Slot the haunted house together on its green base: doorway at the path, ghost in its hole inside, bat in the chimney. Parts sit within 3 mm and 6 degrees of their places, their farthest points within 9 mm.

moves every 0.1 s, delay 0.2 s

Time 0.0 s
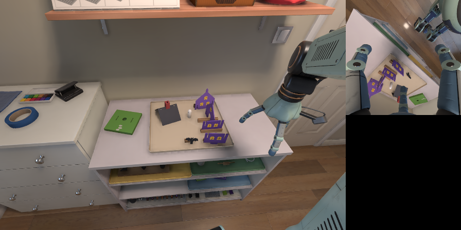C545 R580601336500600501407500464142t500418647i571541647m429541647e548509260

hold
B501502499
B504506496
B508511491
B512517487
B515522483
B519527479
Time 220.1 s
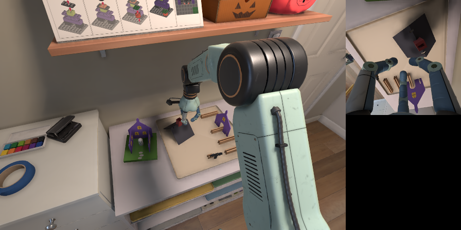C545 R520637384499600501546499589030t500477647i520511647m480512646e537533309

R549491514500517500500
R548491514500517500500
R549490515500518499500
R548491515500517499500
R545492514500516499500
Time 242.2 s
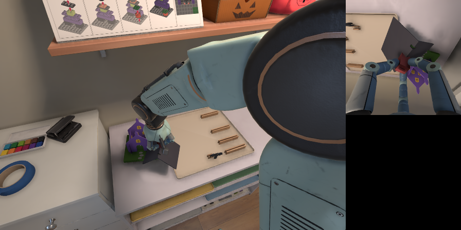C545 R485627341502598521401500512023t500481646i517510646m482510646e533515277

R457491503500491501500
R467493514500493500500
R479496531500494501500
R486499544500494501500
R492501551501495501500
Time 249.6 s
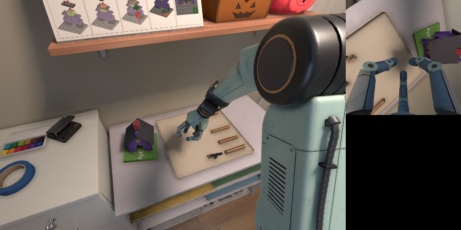C545 R516638359456590500435469570029t500477646i520511646m480511646e546522297

R536511493488512506500
R536512494488512506500
R536512494488512506500
R536511493487512506500
R535511494487511505500
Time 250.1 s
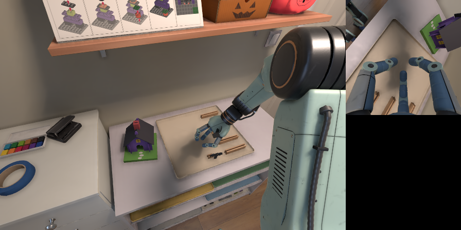C545 R535644356445583492457480588029t500477646i520511646m480511646e556527305

R532512494488510504500
R524514496491508503500
R516515497494505502500
R508509499497502501500
hold
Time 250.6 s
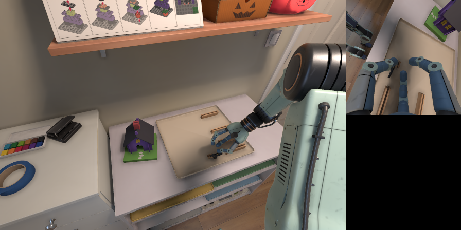C545 R553651353436575487477497597029t500477646i520511646m480511646e569536312

hold
hold
hold
R500509500
R499518500t500504500i497498500m504498500
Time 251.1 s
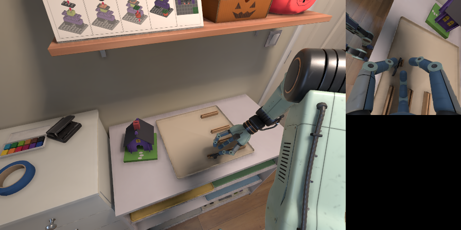C545 R555653352435575486479500598029t500477646i520511646m480511646e571538314

R499523500
R500523500t500504500i496498500m504498500
R500520500t500502499i497499499m503498499
R500516500t500505498i493496497m507496497
R500509500t500504500i497498500m504498500
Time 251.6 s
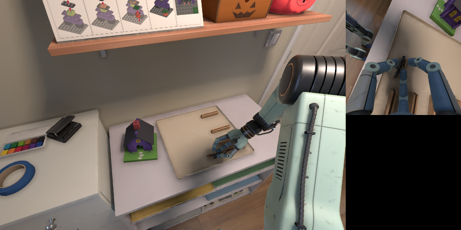C545 R554662352435574486478500598022t500481646i517509646m484510646e573543318

R500504500t500502501
Rt500502502i499500502m501499502
Rt500503501i497499501m503498501
Rt500505500i497498500m504498500
Rt500506500i496497500m505497500
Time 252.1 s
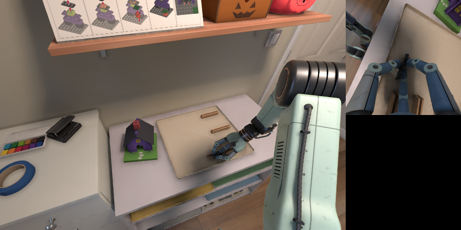C545 R554666353435575486479500598012t500485646i513507646m488507646e574546321

Rt500501500i496497500m505497500
R500498500i495497499m500499499
R500490500i494496499
R500482500t500505498i497498498m504497498
R500477499t500508496i495497496m510494496
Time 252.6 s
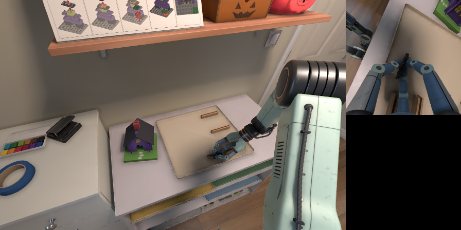C545 R554666353435575486479500598005t500488648i509505647m492505648e573546320

R500478500t500511495i491494494m513492494
R500487500t500511494i490493493m513492492
R500496500t500511495m511492493
hold
Rt500510495
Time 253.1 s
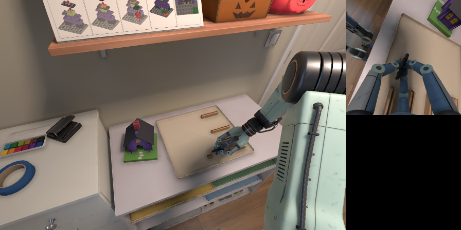C545 R554656352435575486479500598002t500489647i507505646m494504647e572540316

R498499500
R488495503
R476490505500501500500
R463485507
R454481509500501500500
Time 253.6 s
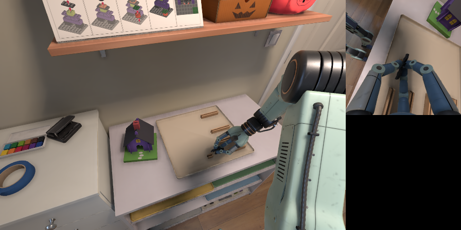C545 R552655353435575486479500598001t500489647i507505646m494504647e570539315

R450479511500502500500
R450479511
R450479510500501500500
R450479510501501500500
R450479510501502500500
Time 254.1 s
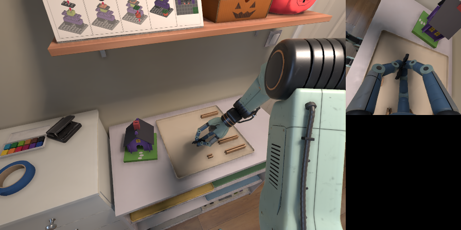C545 R528645357435575487481500598001t500489647i507505646m494504647e557532311

R449479511i491493494m510491493
R450479511
R450479510500501501500i489493494m512493493
R451479510500502500500
R450479510
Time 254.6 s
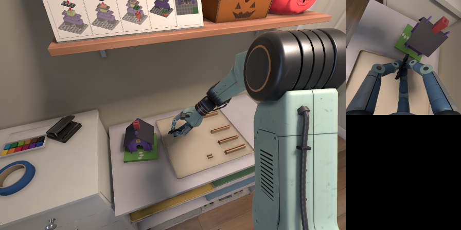C545 R501634362435576489483499599001t500489647i507504646m494504647e545528305

R449479511
R450479511500502501500
R453481510
R458484508
R469493507501501500500
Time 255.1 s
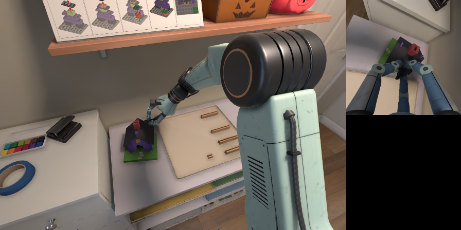C545 R473622367435576491485500599001t500490647i507505647m494505647e535528303

R479500505
R490503502
hold
hold
hold
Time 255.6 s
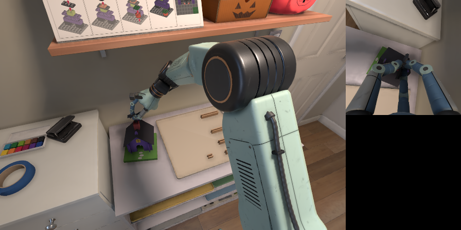C545 R458619370435576492487499599001t500490647i507504647m494505647e529531305

R501502500500501502500
R501504500m511492492
R501506500
R500506500
hold
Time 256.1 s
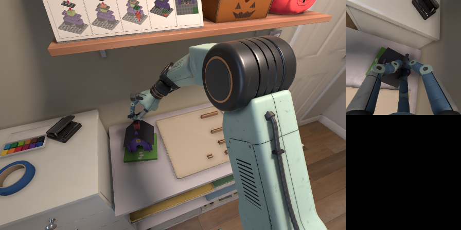C545 R458620370434575493488499599001t500489647i507504647m494504647e529531305

R500501500
hold
hold
R500506500500500501500t500515492i484490488m516489488
R501510500501500501500t500518490i480488484m520487484
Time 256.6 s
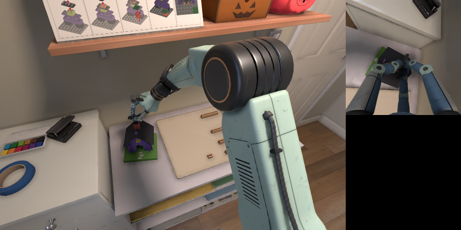C545 R458621370434575492488499599001t500489647i507504647m494504647e529532306

R501508500501500501500m521487484
hold
hold
hold
R500501500
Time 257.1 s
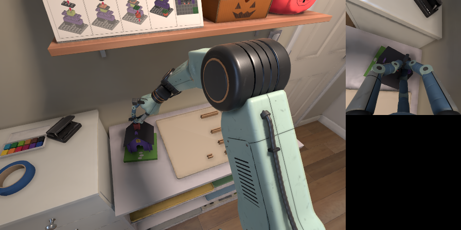C545 R458624370433574493488498599000t500490647i506504646m494504646e529532306

R500502500
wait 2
R500500500t500509495i490493493m511493493
Rt500499500i499500500m500499500
Rt500498500i502501500m498501500
R500500500t500496500i503502500m497502500
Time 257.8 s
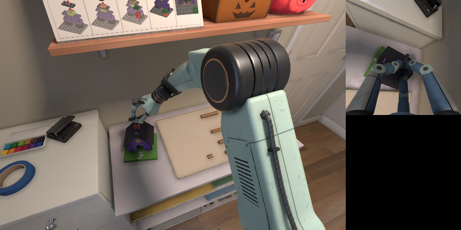C545 R458624370433574493488498599000t500490647i506504646m495504646e529532307

R500499500t500493499i507504499m491505499
R500498500t500493499i507503500m490505499
R500497500t500497500m493503501
R500497500i503501501m497501501
Rt500501500
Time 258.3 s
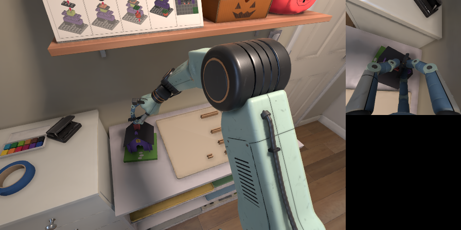C545 R458624370433574493488498599016t500482646i512508646m487508646e529532306

hold
hold
hold
hold
hold
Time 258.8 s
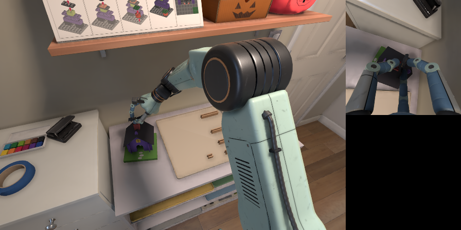C545 R458623370433574493488498599020t500482646i515509646m484510647e529532306

hold
hold
hold
hold
hold
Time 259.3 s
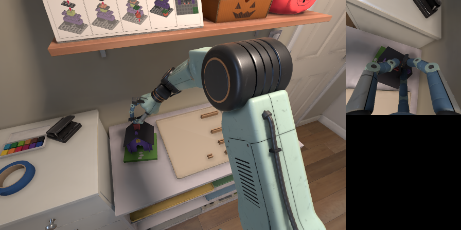C545 R458623370433574493488498599020t500482646i515509646m484510647e529532306

hold
hold
hold
hold
hold
R508491501t500497500i503502500m498501500
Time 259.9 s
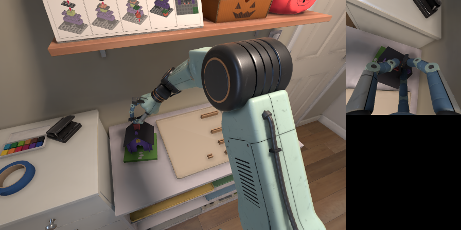C545 R458623370433574493488498599020t500482646i515509646m484510647e529532306

R517482501t500494500i506503500m495502500
R524478497t500486500i513507500m488507500
R527479491m489506500
R530481483
R531484476i503502500
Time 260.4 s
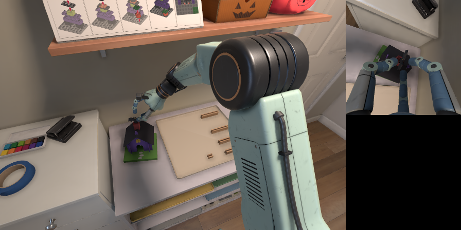C545 R465617370433574493488498599033t500475647i521512646m479512647e533529303

R526489477
R519493483
R510496491
hold
hold
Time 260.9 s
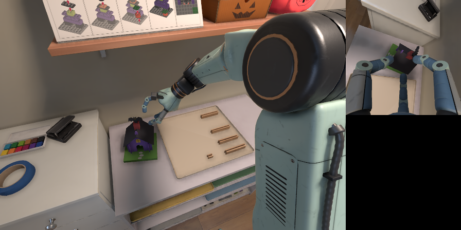C545 R479610360433574494488498599049t500467646i528516647m472516647e540520292

hold
hold
hold
hold
hold
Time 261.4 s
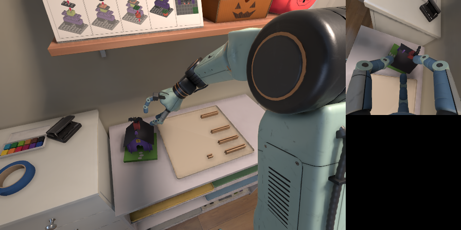C545 R480609359433574493488498599049t500467646i528516647m472516647e540519291

hold
hold
hold
hold
hold
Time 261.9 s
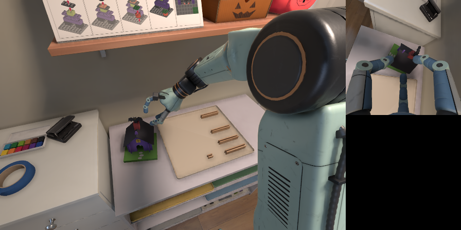C545 R480609359433574493488498599049t500467646i528516647m472516647e540519291

done
